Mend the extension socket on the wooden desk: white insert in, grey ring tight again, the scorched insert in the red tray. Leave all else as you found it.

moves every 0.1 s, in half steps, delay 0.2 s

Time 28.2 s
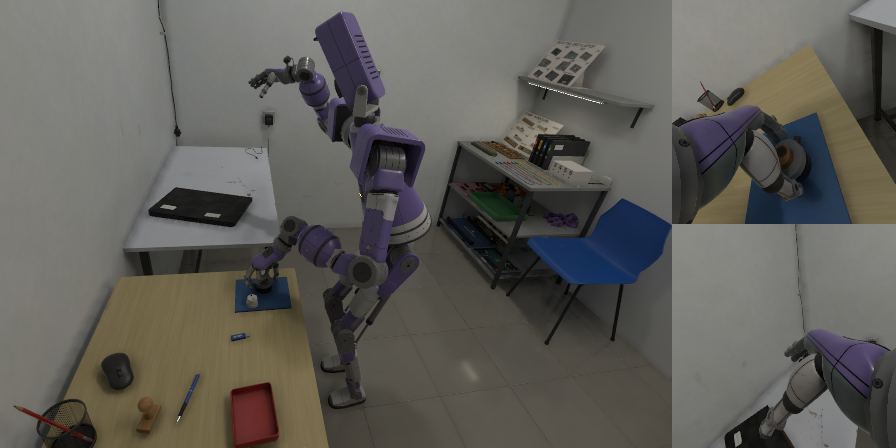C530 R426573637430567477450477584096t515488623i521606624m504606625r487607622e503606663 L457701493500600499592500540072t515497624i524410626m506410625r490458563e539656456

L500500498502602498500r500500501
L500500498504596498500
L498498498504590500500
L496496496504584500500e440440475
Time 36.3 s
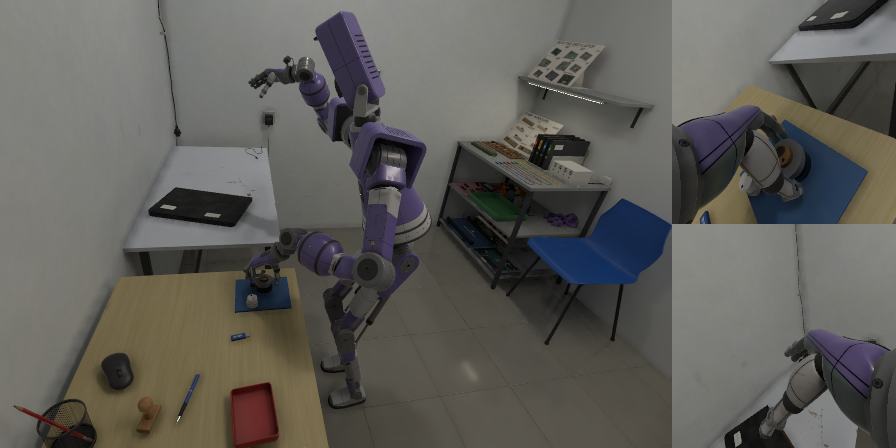C530 R426573637430567477451477584096t515488623i521606624m504606625r487607622e504606663 L457701494501600499596499471071t515497624i524410625m506410625r490460566e539645442

L498498496504588500500e436440471
L496498496502586500500
L496498498502588500500
L498498502502594498500
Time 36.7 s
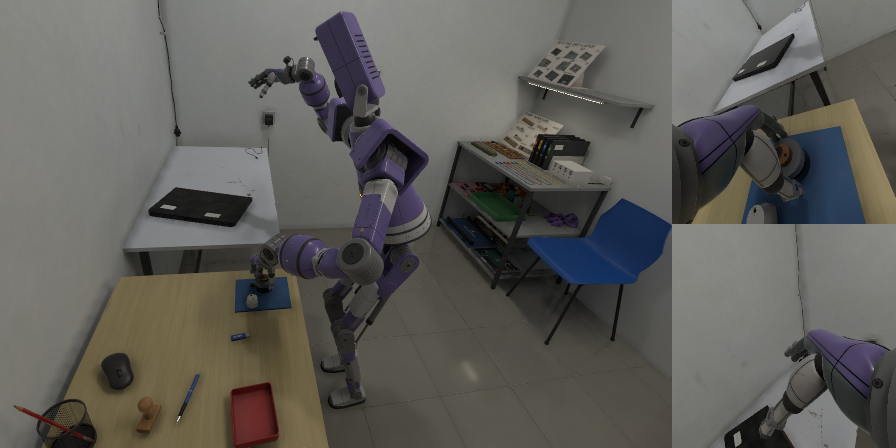C530 R426573637430567477451477584096t515488623i521606624m504606625r487607622e504606663 L457701493500600499555499417071t515497624i524410625m506410625r490460566e527630431

L498498502502600498500
L498498502502606498500
L498498502500608498500
L498498502500608498500
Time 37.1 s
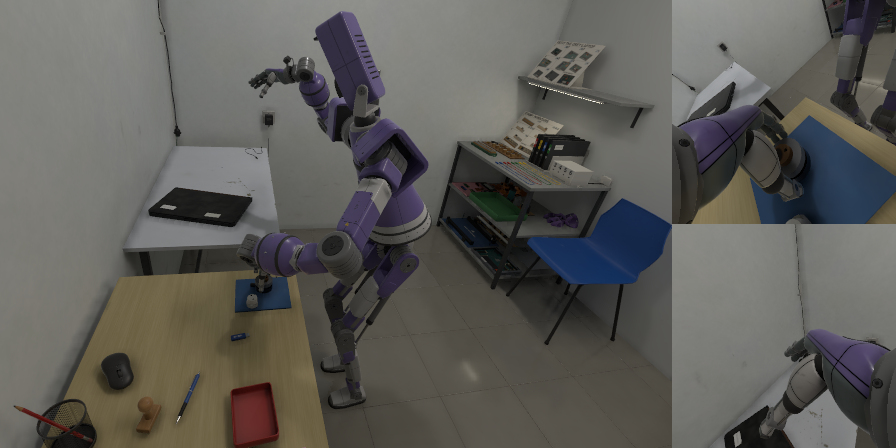C530 R426573637430567477451477584096t515488623i521606624m504606625r487607622e504606663 L457701493499600500488500401071t515497624i524410625m506410625r490460566e514629436

L500498500500606498500e419490561
L500498500498608498500e421478559
L498498500498608500500
L498498500498608500500
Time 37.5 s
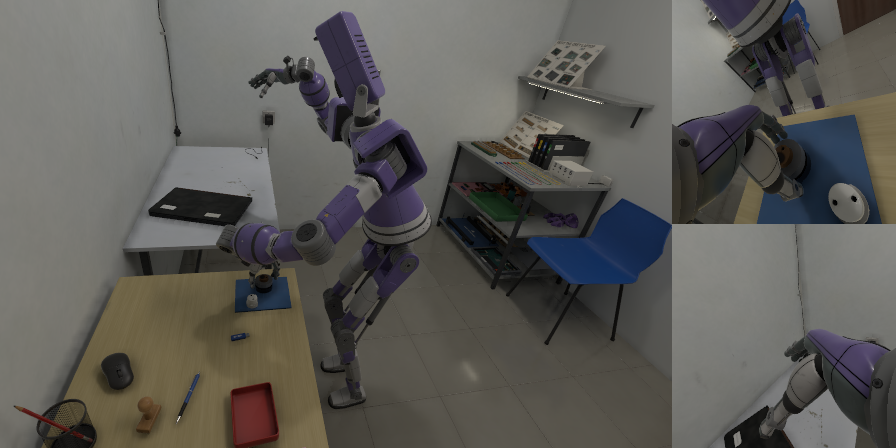C530 R426573637430567477451477584096t515488623i521606624m504606625r487607622e504606663 L457701493499600501421500439071t515497624i524410625m506410625r490460566e498630447

L498498500498608500500
L498498500498604500500e464482540
L498500500496588500500e466472528
L498498500498566500500
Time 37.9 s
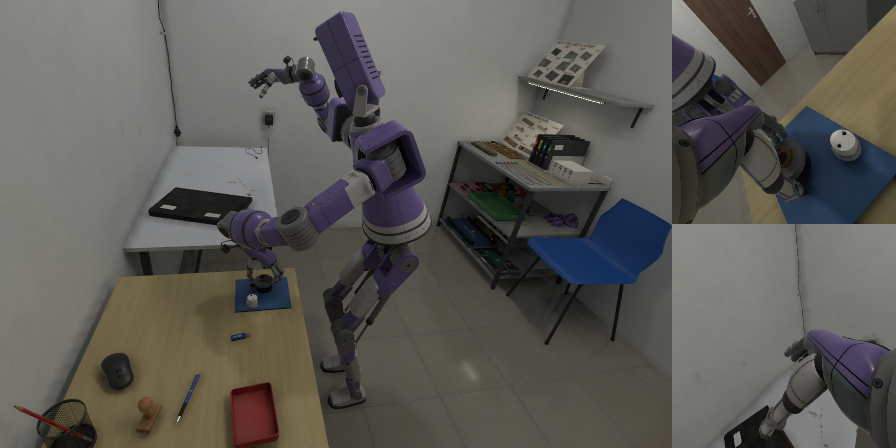C530 R426573637430567477451477584096t515488623i521606624m504606625r487607622e504606663 L457701493500600501401499515071t515497624i524410625m506410625r490460566e487626458

L500500500498536498500e486484510
hold
hold
L500500502500500500500
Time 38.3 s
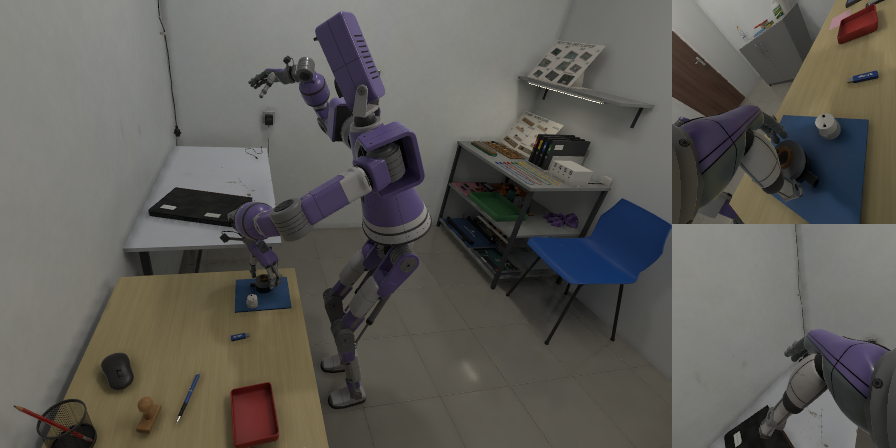C530 R426573637430567477451477584096t515488623i521606624m504606625r487607622e503606663 L457701493500600500415500553071t515497624i524410625m506410625r490460566e482622462

Lt500496500i500503500m500503500
L500498502t500490500i500509500m500509500
L500498502t500487500i500512500m500512500
Lt500498500i500501500m500501500
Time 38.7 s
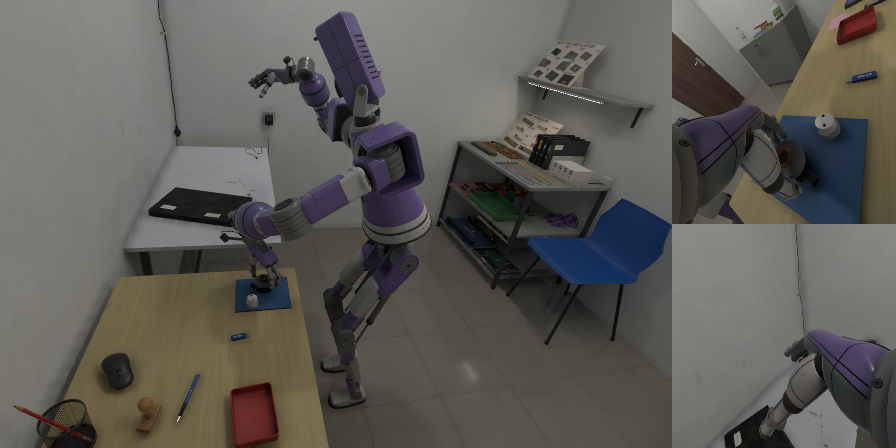C530 R426573637430567477451477584096t515488623i521606624m504606625r487607622e504606663 L457701494500600500415500553067t515494624i524412625m506412625r490460566e481621462

Lt500489499i499504500m500504499r500499499
Lt501476496i499510499m500511497r500500497
Lt502466492i499516497m500516496
L502500500i499516497m500516496r500500497
L502502500t503466491i498519497m500519496r500500497
L500506500r500500497
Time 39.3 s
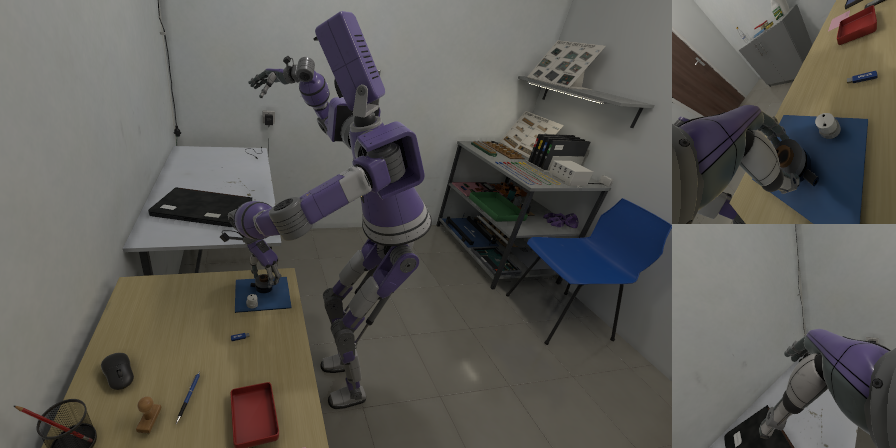C530 R426573637430567477451477584096t515488623i521606624m504606625r487607622e504606663 L457700494500600500415500553051t515485624i524420625m506418625r490460563e481621462

L500512500500494500500i498518497r500500497
L500512500500470500500t503469492i498517497m500517496r500499497
L500510500500442500500t503471494i498516498m500516497
L500510500500418502500t503473494i497515498m500515497r500499498
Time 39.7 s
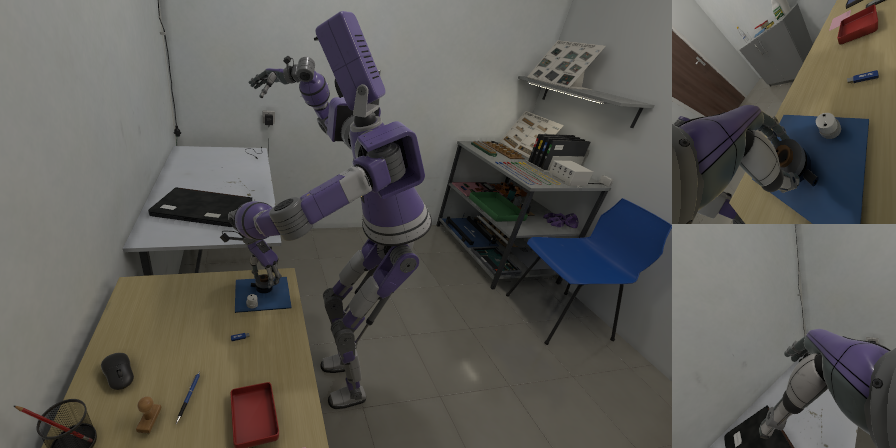C530 R427573637430567477451477584096t515488623i521606624m504606625r487607622e504606663 L457701494500600500414500551051t514485624i525420625m506419625r490460560e481622462

L500510500500400502500t503474495i497514498
L500512502502392500500t503476495i498513498m500514497r500499499e536514456
L500512502502390500500r500499499e545512448
L500510500500390502500m500513498r500499499e557512443
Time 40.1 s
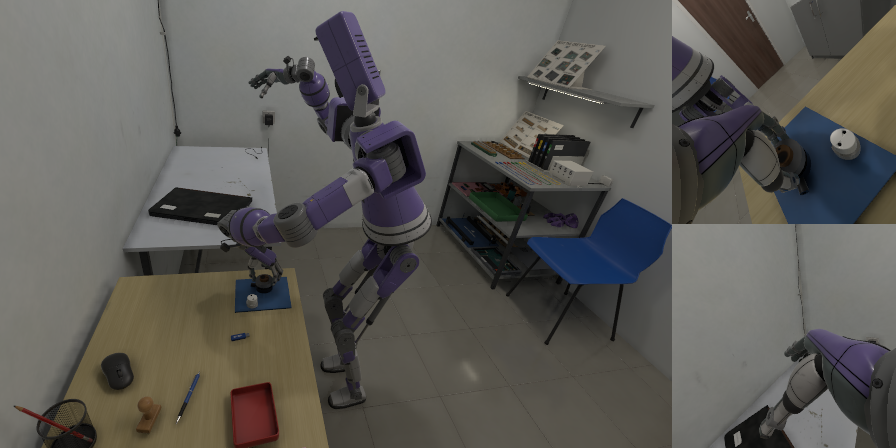C530 R427573637430567477450477584096t515488623i521606624m504606625r487607622e504606663 L457701494500600499400500498051t515485624i524420625m506419625r490459557e485625458

L500510500500390502500t501473495i498514499m500514498e567512439
L500510500500388500500t501471494i498515498m500515497e575510437
L500512500500392500500e577506441
L500512500500390502500e581500445
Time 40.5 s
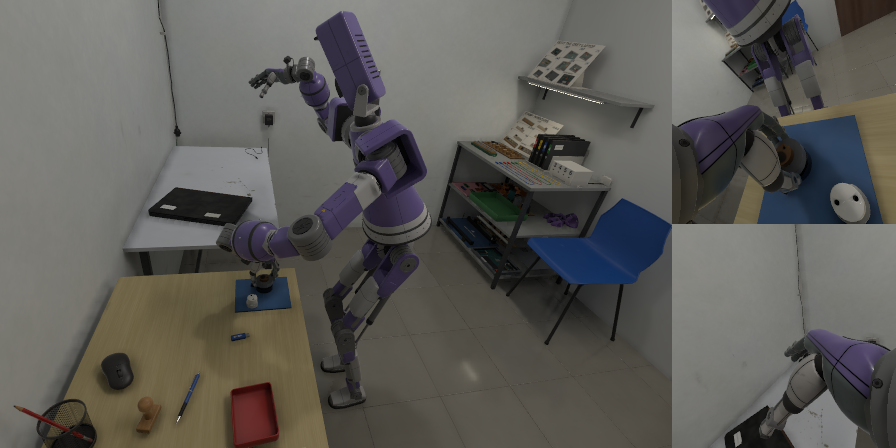C530 R427573637429567477451477584096t515488623i521606624m504606625r487607622e504606663 L457701494500600500433500426051t517486624i525420625m506420625r490457556e497626446

L500512500500392502500t500470494m500513498e578494451
L500512498500400502500
L500512498500410500500e560504477
L500512500500412500500e566530493
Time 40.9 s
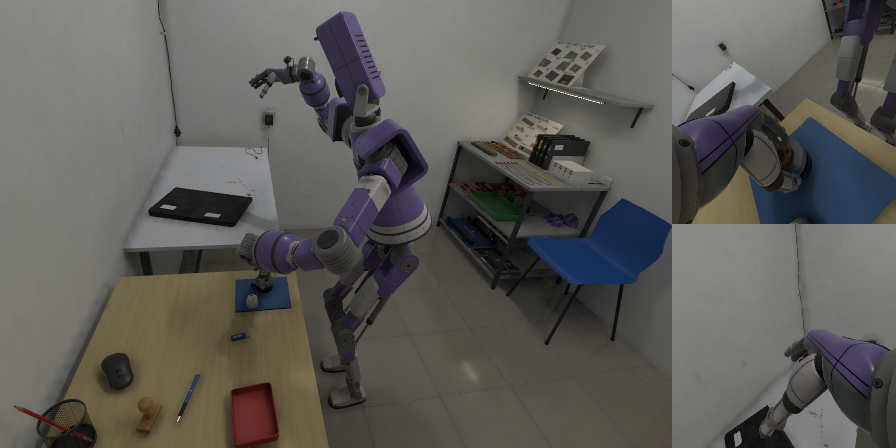C530 R427573637429567477451477584096t515488623i521606624m504606625r487607622e504606663 L457701494500600499507499400051t517487624i525421625m506420624r490457556e513625434

L500512502500412502500t501471494i497513498e578558511
L500512502500412502500e582576531
L500514500500406500500e576582549
L500512498500398500500
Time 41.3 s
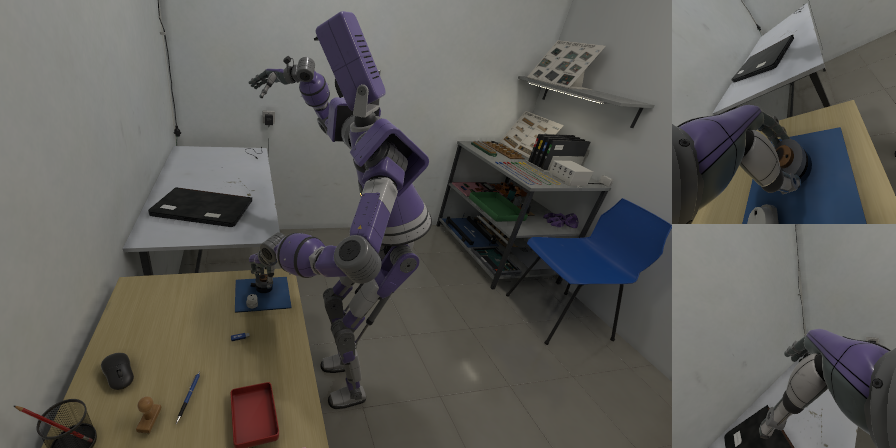C530 R427573637430567477450477584096t515488623i521606624m504606625r487607622e504606663 L457700494500600500567499425051t515487624i525422625m507421625r490457556e527630431

L500512498498392502500
L498512498498390502500
L500512498498390500500
L500512498498392500500e497570624
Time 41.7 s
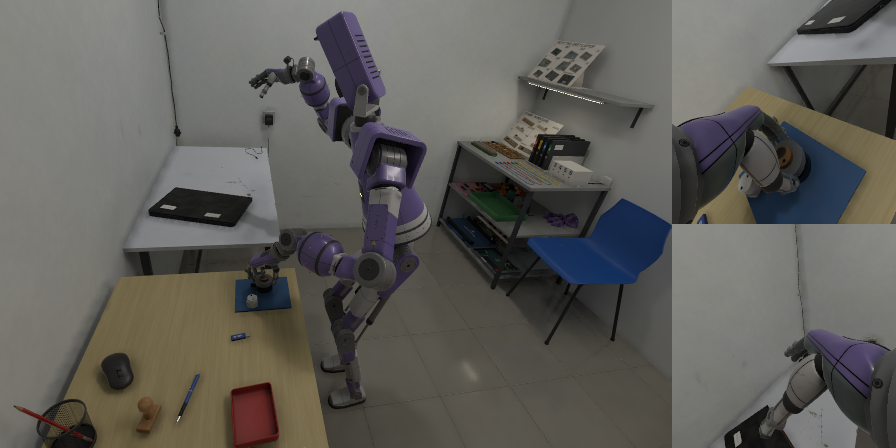C530 R427573637430567477451477584096t515488623i521606624m504606625r487607622e504606663 L457700494500600501599500489051t513487624i524422625m506421625r490457556e541647444

L500512500498392498500e479554626
L500512500498392498500e467540626
L502510500498406498500e463526608
L504508500498430498500e467512578
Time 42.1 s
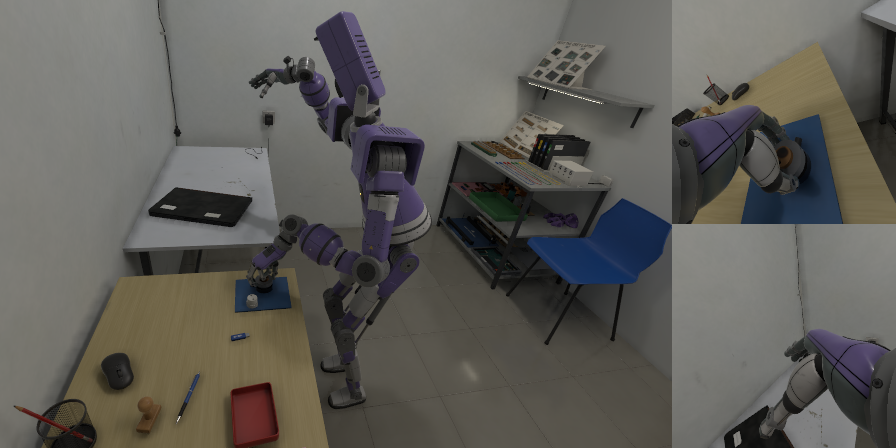C530 R427573637430567477451477584096t515488623i521606624m504606625r487607622e504606663 L457700494499600501577500564051t513487624i524422625m506420625r490457556e540662469

L504498500498460498500
L502488500t505472495
L500476500498496500500
L500468500
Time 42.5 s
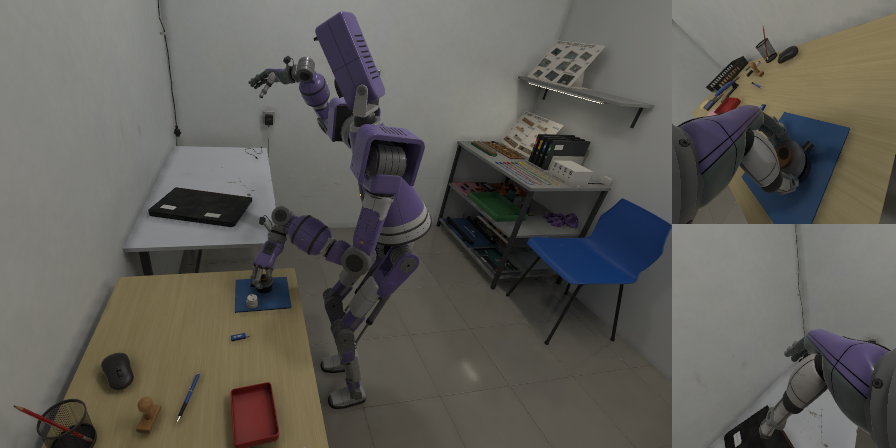C530 R426573637430567477451477584096t515488623i521606624m504606625r487607622e504606663 L457700494500600500535500594051t513487624i524421625m506420625r490457556e534666486

L500472502
L500476502t501473495i499512499
L500486500
hold
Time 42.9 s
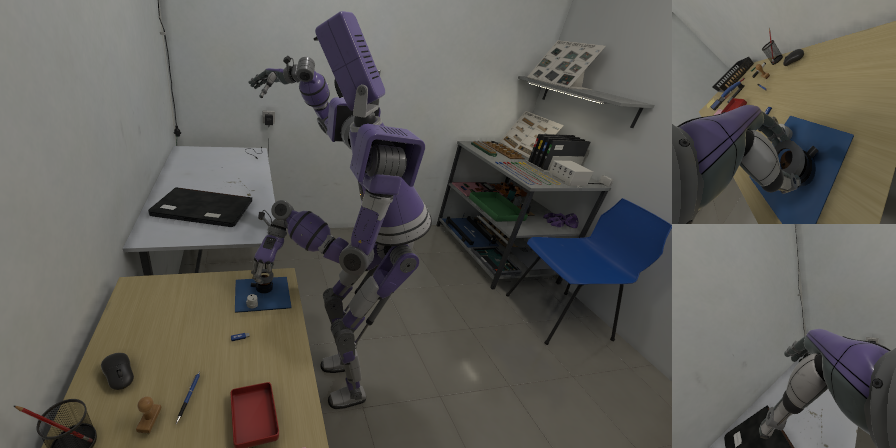C530 R426573637430567477451477584096t515488623i521606624m504606625r487607622e504606663 L457694494500600500533500594051t515486624i524421625m506420625r490457556e532665487

Lt501475495
L500500500i499511498
L502500498t501481497i499508499m500510498
L516498484500502500500t500494500i500503500m500503500
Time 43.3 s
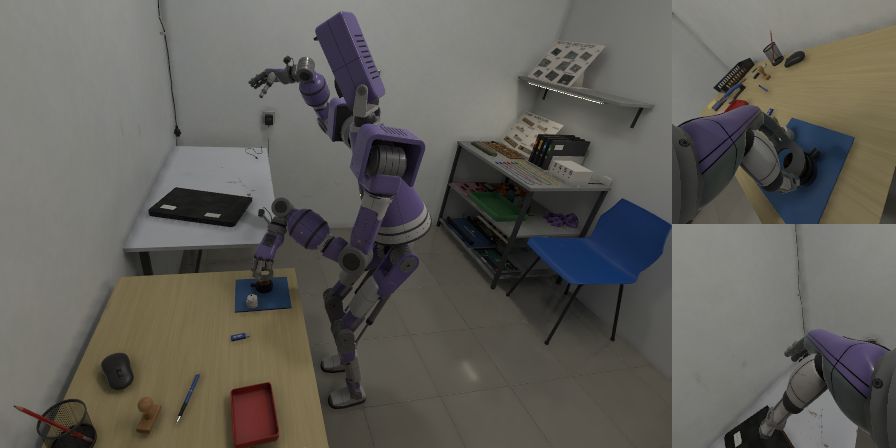C530 R426573637430567477451477584096t515488623i521606624m504606625r487607622e504606663 L457693494500600500533500594051t514486624i524422625m506420625r490457556e532665487

L534498468t500499500i499500500m500501500
L554498451502504500500t500499500i500501500m500501500e564500467
L565502443502506500500t501497500r500502510e588500483
L557524449500506500500t501491500i500504500m500504499e590498497
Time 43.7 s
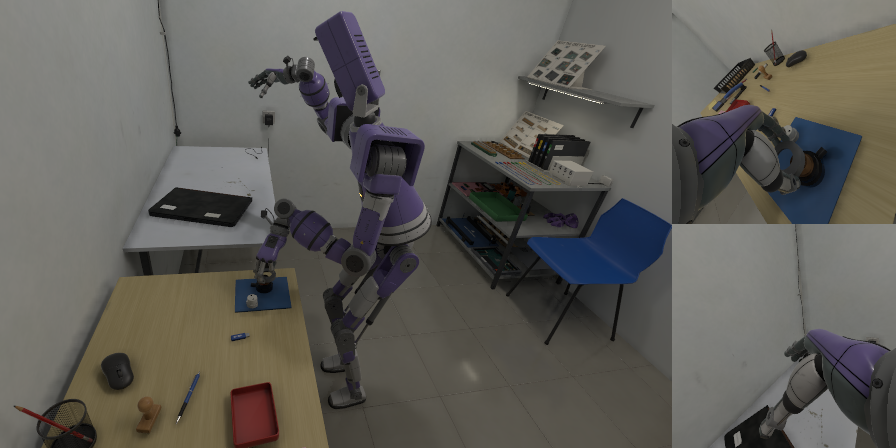C530 R426573637430567477451477584096t515488623i521606624m504606625r487607622e504606663 L461692491500600500534500594053t514488624i524421625m507419626r490457556e535666484

L540548462498504500500t501484498i499507499m500508498r500501505e572494493
L520556480t501477496i498510498m500511497r500500497
L508554492500502500500t501479497r500500497
L502540500500502500500t501481497i499509499m500509498r500500497
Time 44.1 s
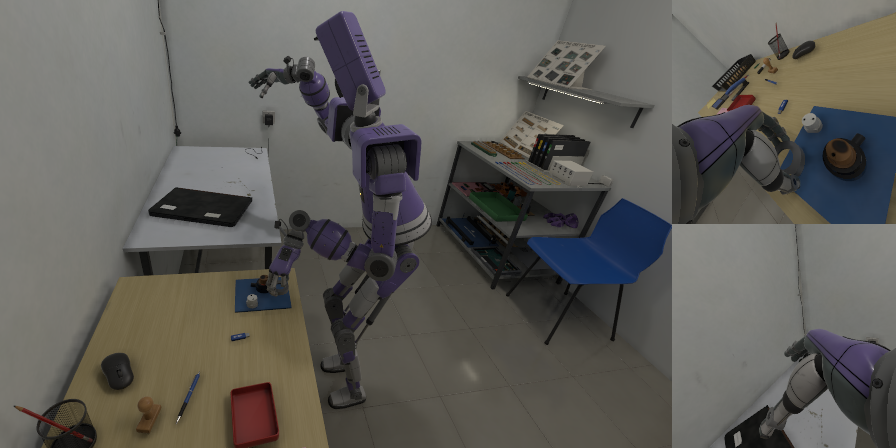C530 R427573637430567477451477584096t515488623i521606624m504606625r487607622e504606663 L472697480500600500538500593052t515487625i524421626m507419626r490459564e553665481

L500528500t501483498i499508500r500500497
L500514502t501484498m500508499
Lt500485498i499507499r500499497
Lt500486498m500507499
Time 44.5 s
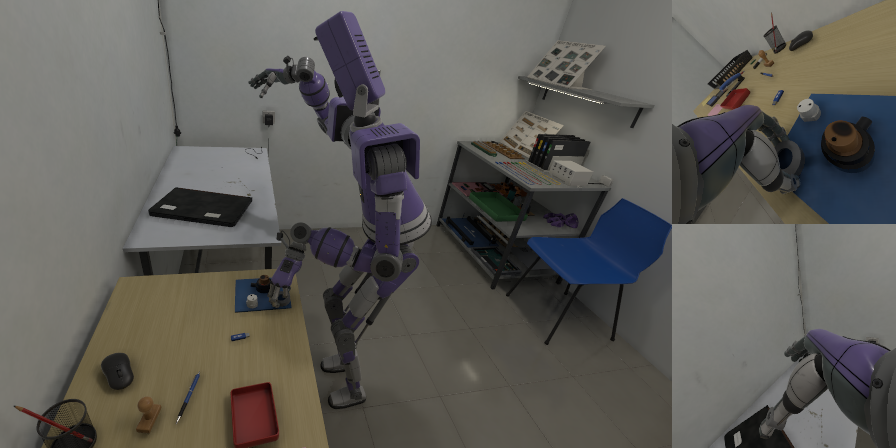C530 R426573637430567477451477584096t515488623i521606624m504606625r487607622e504606663 L473706479500600500539500592052t515487624i524421625m507419625r490459560e556664481

Lt500487499i500506499
Lt500491499i500505500m500505499r500499499
Lt500497500i500502500m500502500r500500501
L500500500500498500500t501500500i499499500m500499500
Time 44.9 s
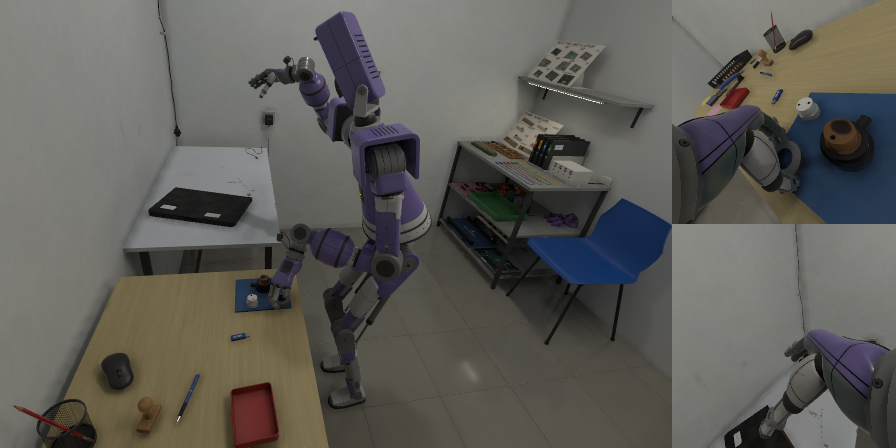C530 R426573637430567477451477584096t515488623i521606624m504606625r487607622e504606663 L473707479500600500539500592052t514487624i524421625m507419626r490458557e556664481

Lt500501500i499499500m500499500r500501501
L500496500500500500500t500501500i500498500m500498500
L500476500502502500500t500502500i500498500m500498500
L498452500502502504500t500505500i500494500m500495500r500500501
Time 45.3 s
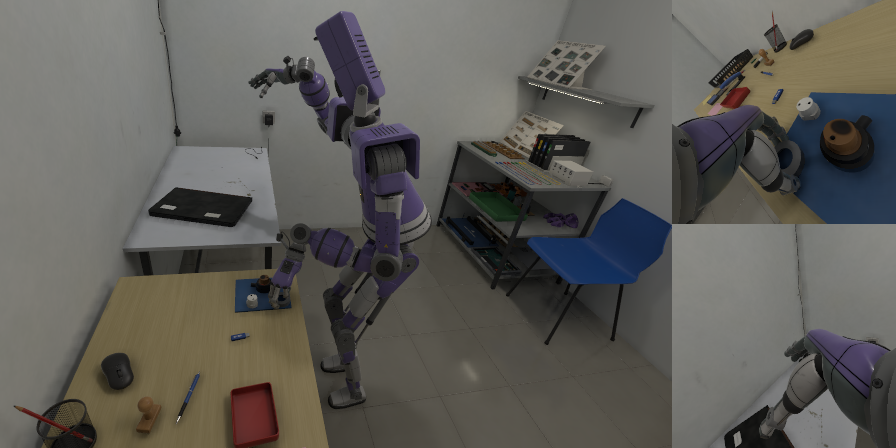C530 R426573637430567477451477584096t515488623i521606624m504606625r487607622e504606663 L473707479500600500538500592055t514489624i524420625m507417626r490459558e556665481

L490430510510504520500t500508500i500491500m500493500r500501504
L482422524518504536500t501506500r500501506e526494490
L468450540520504540500r500501506
L455486552518504538500r500500504
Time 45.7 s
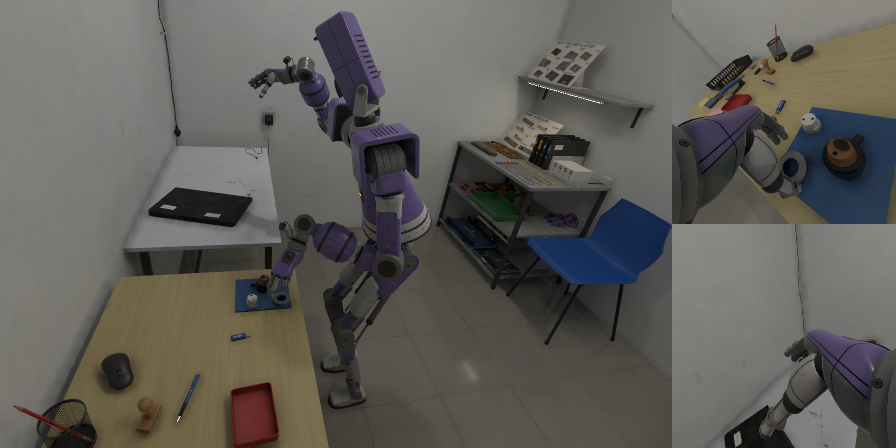C530 R426573637430567477451477584096t515488623i521606624m504606625r487607622e504606663 L472695481490599505540499592069t514495625i524412626m507411626r490460561e557664481

L456504546514504530500
L468506534508502520500
L484504518504502512500
L496502506
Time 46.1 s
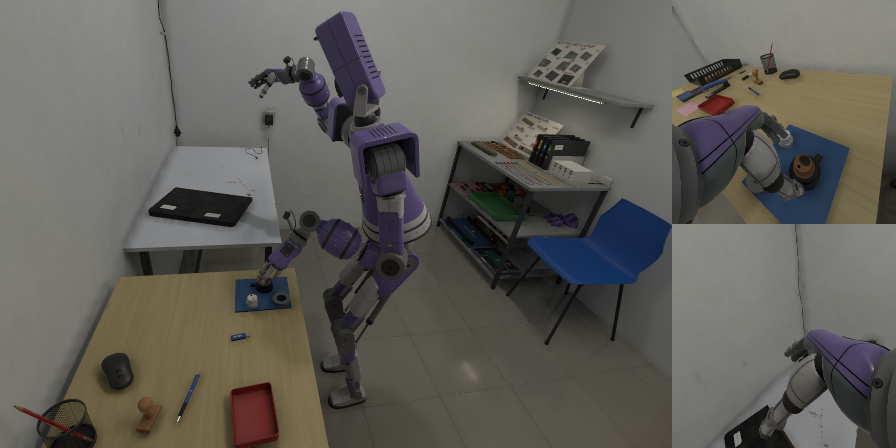C530 R426573637430567477451477584096t515488623i521606624m504606625r487607622e504606663 L462691491466592517543500590072t515497625i524410625m507410626r490460566e560664483

hold
hold
L496510502t500498500i500502500m500503500
L492522504t500492500i500508500m500508500
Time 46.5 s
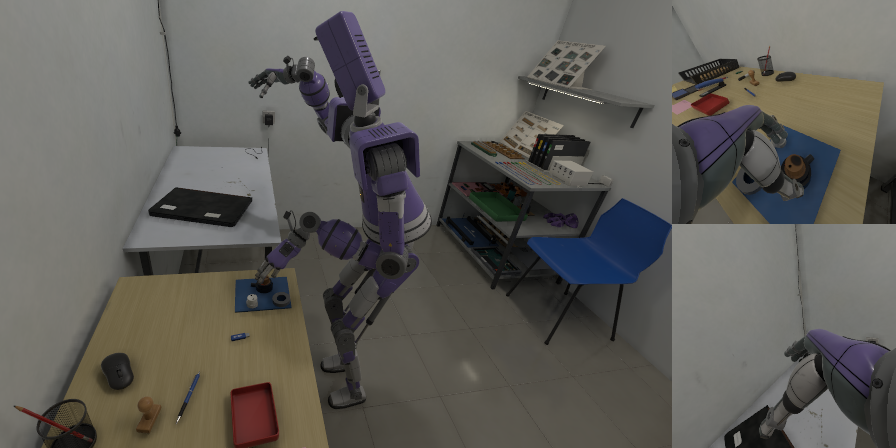C530 R426573637430567477451477584096t515488623i521606624m504606625r487607622e504606663 L461691492463591518544500590072t515497625i524410625m507410626r490460566e560664484

L490526504t500489500i500512500m500512500
L492526504t500489500i500512500m500512500e492502500
L494522504t500490500i500512500m500513500e494502498
L494516502t500491500i500512500m500513500
